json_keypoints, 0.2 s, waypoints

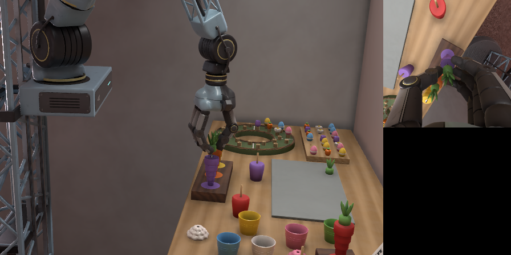R 506 -85 161, 0 0 -100, -96 -27 0, 22, tips 0 -22 176, 30 17 177, 0 23 179, -30 16 177. Base. Camera 416 -1494 636, 2 96 -29, 100 -1 3
{"arm": {"points": [506.3, -85.4, 280.9, 526.0, -79.4, 160.9, 486.0, -90.6, 161.0], "thumb": [0.0, -21.7, 176.3], "index": [30.3, 16.8, 177.0], "middle": [0.0, 23.1, 178.6], "ring": [-30.3, 16.2, 177.1]}, "base": [0.0, 0.0, 0.000]}

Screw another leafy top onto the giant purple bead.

{"arm": {"points": [507.7, -88.1, 271.8, 520.2, -84.3, 151.8, 495.1, -91.3, 151.8], "thumb": [0.0, -17.3, 174.6], "index": [30.3, 16.9, 177.0], "middle": [0.0, 17.0, 176.9], "ring": [-30.3, 16.4, 177.0]}}
